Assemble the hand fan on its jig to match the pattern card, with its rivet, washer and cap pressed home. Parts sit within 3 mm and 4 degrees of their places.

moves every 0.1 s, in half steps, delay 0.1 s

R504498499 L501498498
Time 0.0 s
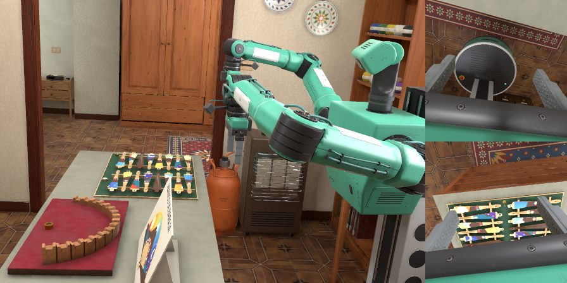C516 R525589708500600500515500401110e609550745 L525607579500600500484500599110e554564492

R504494499 L501496498
R501486498e496486499 L504488499e499490502
R501476498e496474499 L504476499e499478502
R504466499e498464499 L504464499e499468502
R504456499e498458499 L503456497e499462502
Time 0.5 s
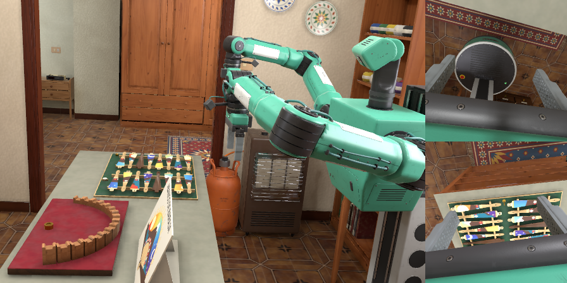C516 R525585708500600500515500401110e609545745 L525603579500600500484500599110e554559492

R503446497e497450497 L501448498e499456502
R503446497e497450497 L501448498e499456502
R502450499e497452497 L502450499e499456502
R502454499e497456497 L502456499e499458502
R503460497e498458499 L504460499e499462502
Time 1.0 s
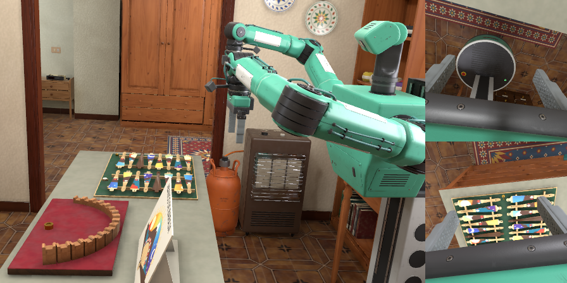C516 R525571708500600500515500401110e609532745 L525589579500600500484500599110e554546492

R503460497e498460499 L503462497e498464501
R504460499e496460499 L503462497e498464501
R504458499e498458499 L501458498e499462502
R503460497e496458499 L502460499e499462502
R503456497e496456499 L504456499e499460502
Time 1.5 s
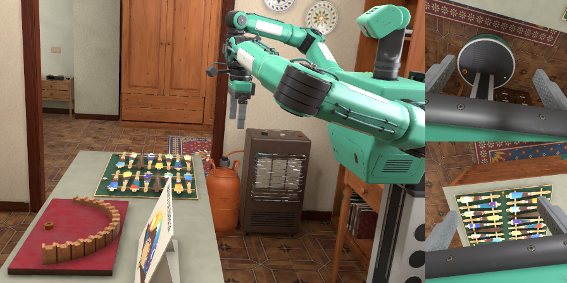C516 R525560708500600500515500401110e610521745 L525578579500600500484500599110e554535492

R504456499e496456499 L504458499e499460502
R504454499e498454499 L503456497e499458502
R503454497e495454497 L503456497e499458502
R503456497e495456497 L503456497e499460502
R502458499e496456499 L501458498e499462502
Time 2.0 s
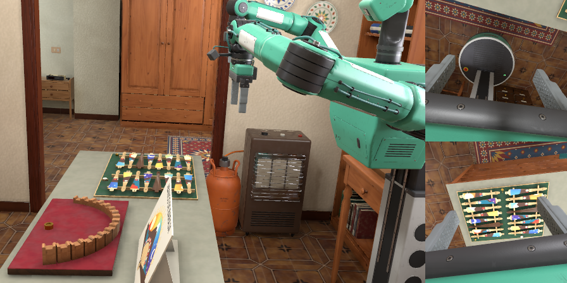C516 R525548708500600500515500401110e610509745 L525566579500600500484500599110e554523492

R502460499e496458499 L502460499e499462502
R503464497e496462499 L502464499e499464502
R503472497e496468501 L503474497e498470501
R504484499e496480501 L503486497
hold
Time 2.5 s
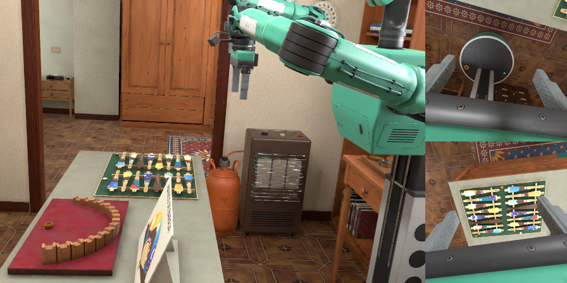C516 R525540708500600500515500401110e609501745 L525559579500600500484500599110e554515492

hold
hold
hold
hold
R503496497 B501499503
R503496497 B507496511
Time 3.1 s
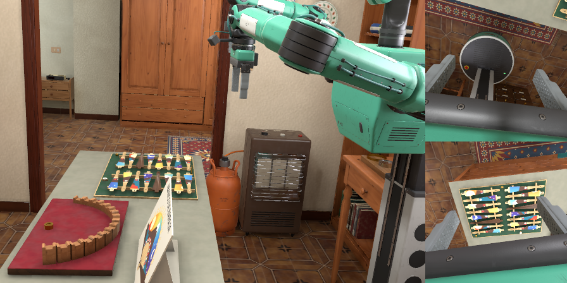C516 R525540708500600500515500401110e609501745 L525559579500600500484500599110e554515492

B515491524
B522487538
B529483549
B536480559
B539478565
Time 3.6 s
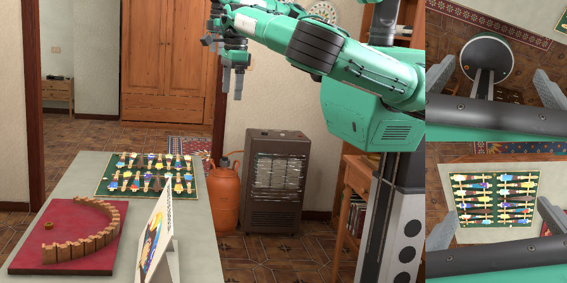C516 R499540694500600500528500404110e571500742 L516559567500600500471500596110e557515483

B542477571
B545476574
B546476574
B541478567
B537479560
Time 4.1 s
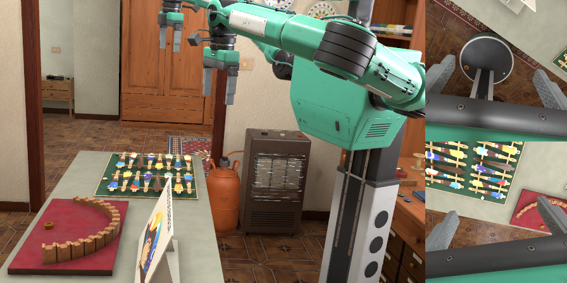C516 R453540657500600500553500415110e508501722 L504558539500600500446500584110e564515471

B531482554
L515494500 B524486543
B517490531
B509495517
hold
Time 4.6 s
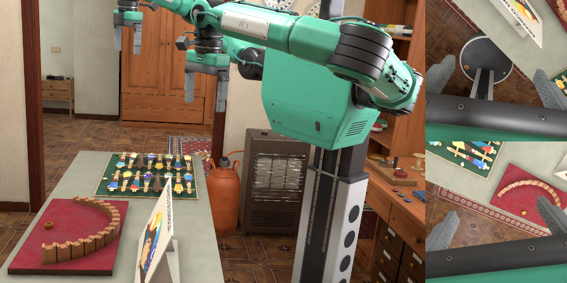C516 R431539628500600500566500425110e478501705 L501558520500600500433500574110e570515464

hold
hold
hold
hold
hold
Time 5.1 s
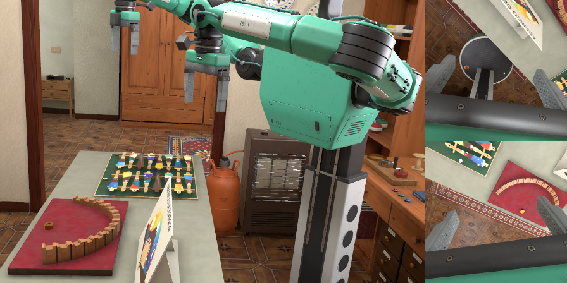C516 R430539628500600500566500425110e478501705 L501558521500600500433500574110e570515464

hold
hold
hold
R494506500
R489514499501502502500
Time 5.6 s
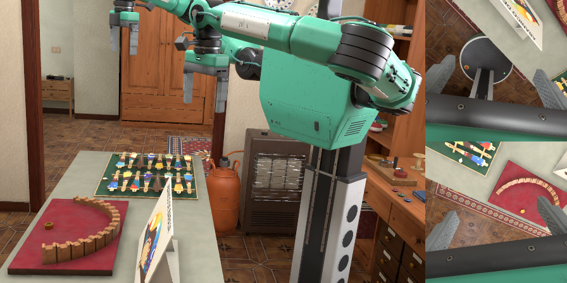C516 R430540629500600500566500425110e478501705 L500558521500600500433500574110e570515464

R485524500503506503500
R482536501504508507500
R478548502505510509500e502498501
R476558503505512511500e502496499
R474566503506514515500e502498499
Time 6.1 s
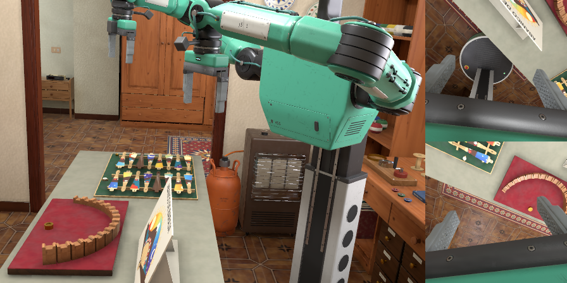C516 R427549629494600504561507421110e477501705 L500558521500600500433500574110e570515464

R472578504505514517500e500500500 L496504499
R473586506505514517500e498502501
R477594507503512518500e498504501
R483600507502508520500e500504500
R489604505500506521500e498504501
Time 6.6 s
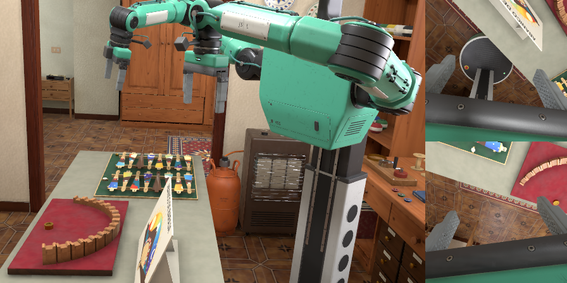C516 R421572630478597510548520415110e476503704 L500558521500600500433500574110e570515464

R499604504495502520500e500500500
R507602502493496519500e501500502
R513594501492488517500e503498503
R515582500492480517500e505496503
R512562499492472517500e509490504
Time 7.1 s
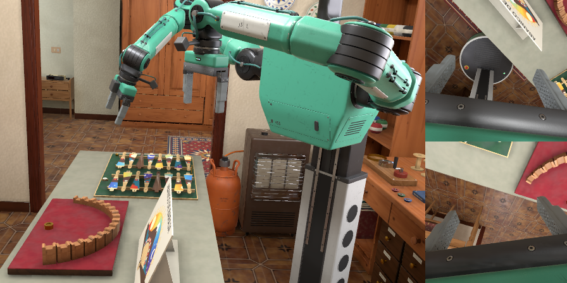C516 R423599631461592504548524416110e475505705 L500558521500600500433500574110e570515464

R508546498497460518500e512488505
R498530501502452522500e516484506
R490514503507444525500e521482509
R485502504515436529500e526480511
R483494507521432531500e529480513
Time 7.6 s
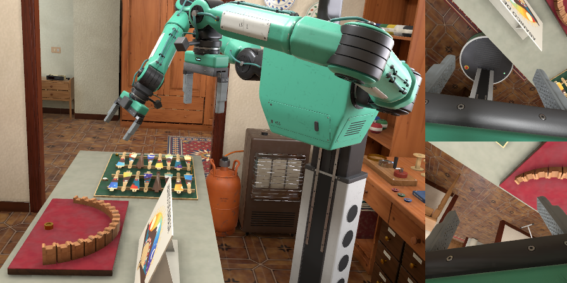C516 R424607631446582484574538445110e479502707 L500558521500600500433500574110e570515464

R486490510526430532500e531480514
R491490513531426535500e533480515
R502496514535424534500e534482517
R513500517536424533500
R523506523538426531500
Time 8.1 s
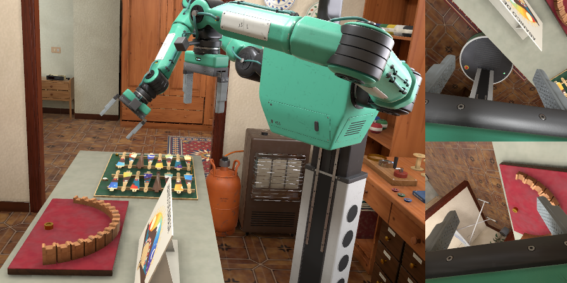C516 R424604634440571464571568516110e487498711 L500558521500600500433500574110e570515464

R534514526539426528500
R542522532541426526500
R550528538542426523500
R556532544541426522500
R562536551540428518500
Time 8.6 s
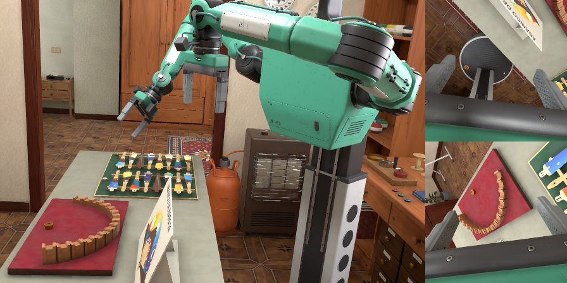C516 R436609643453574452517561577110e497496716 L500558521500600500433500574110e570515464

R563540555540432516500
R565542561539432514500
R566544564538434510500
R567544568538436508500e539492512
R565540569535438507500e541494513
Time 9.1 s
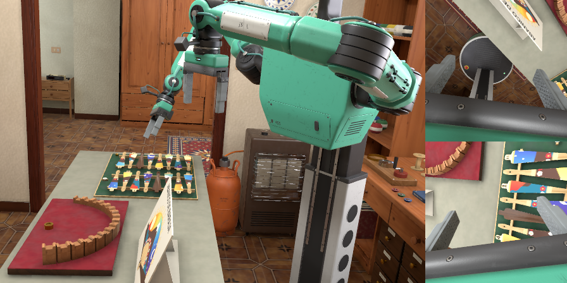C516 R456619660473586457454527584110e507496721 L500558521500600500433500574110e570515464

R563538569532442503500e539496512
R559538570532446501500e536494509
R555534568530448502500e533496507
R554530566529450500500e533496507
R549526563526456497500e529496506
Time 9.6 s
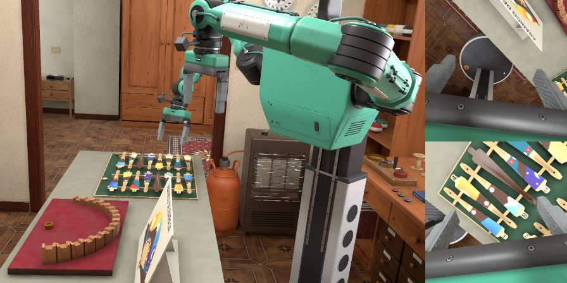C516 R473629679488596475415503552110e516498724 L500558521500600500433500574110e570515464

R544524558522460496500e529498506
R538522552520464496500e529498506
R532518545518468497500e526500505
R528514540516470498500e526498505
R524512535513476496500e522498504
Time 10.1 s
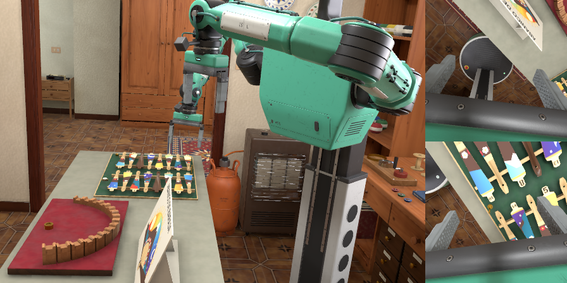C516 R485634693497600491402498518110e521499727 L500558521500600500433500574110e570515464

R518512528512480497500e518498503
R513510523510484497500e520500503
R509508518508488498500e520498503
R505504509e517496501
R501502504502498499500e513494501
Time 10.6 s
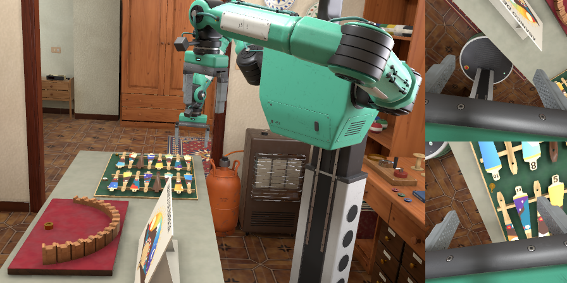C516 R490636700499600500400499502110e523500727 L500558521500600500433500574110e570515464

Re510494499
R496504501499500498500
hold
R496502501500500500460
R496512501500500500460
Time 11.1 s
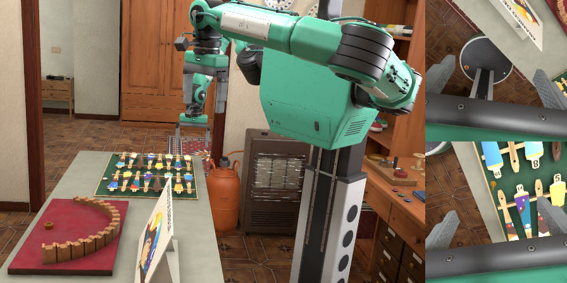C516 R490636700500600500400500501110e523500727 L500558521500600500433500574110e570515464

R496528501500500500460
R494554502500500500460
R492580502499500498460e477568521
R494578502
R496558501
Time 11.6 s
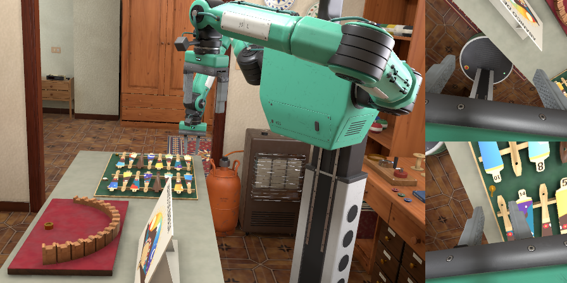C516 R490650700500600500400500501026e515514731 L500558521500600500433500574110e570515464

R498532501
hold
hold
hold
hold
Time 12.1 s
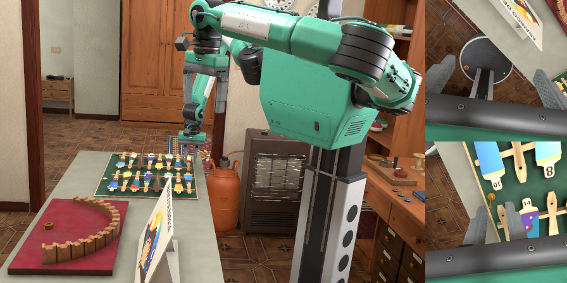C516 R490655700500600500400500501026e514517731 L500558520500600500433500574110e570515464

hold
hold
R494504502
hold
R494504502
hold
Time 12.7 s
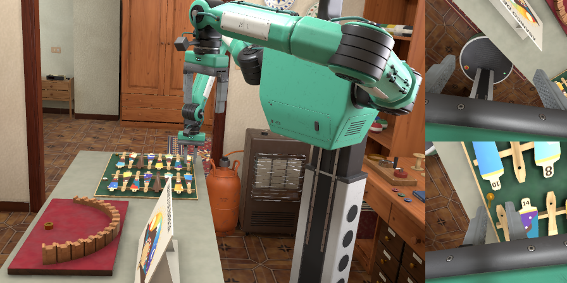C516 R489655700500600500400500501026e513518731 L500558521500600500433500574110e570515464

hold
R506510500
R515520500
R510538499
R502552499
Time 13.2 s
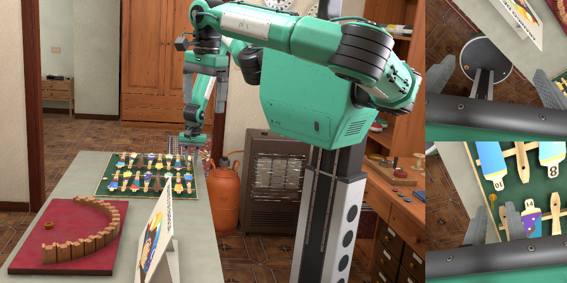C516 R492658700500600500400500501026e513522732 L500558521500600500433500574110e570515464

R498546501
R496530501
R498516501
R498506501500500500474
hold
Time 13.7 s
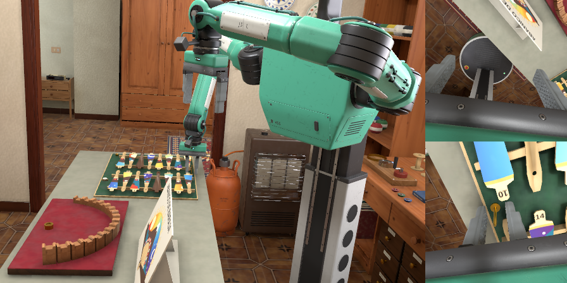C516 R492667700500600500400500501026e510528732 L500558521500600500433500574110e570515464

hold
hold
R498500501
R498488501
R498472501
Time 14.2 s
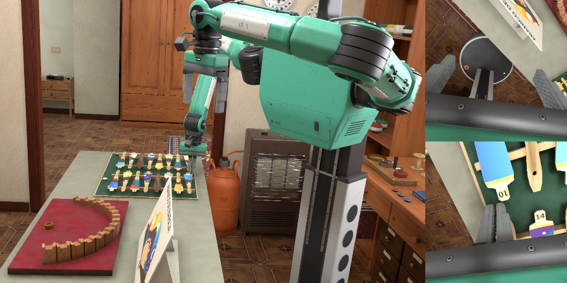C516 R492665700500600500400500501003e510526732 L500558521500600500433500574110e570515464

R496446499
R490426493e545432498
R478428473
R462442453
R443468431
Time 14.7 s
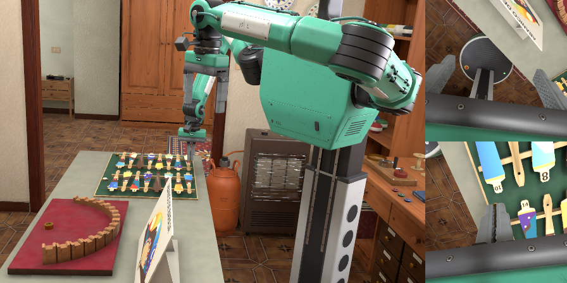C516 R488648694500600500400500501003e515514731 L501558520500600500433500574110e570515464

R429490412
R425500403
R425502405e441554492
R428502406
R428502406
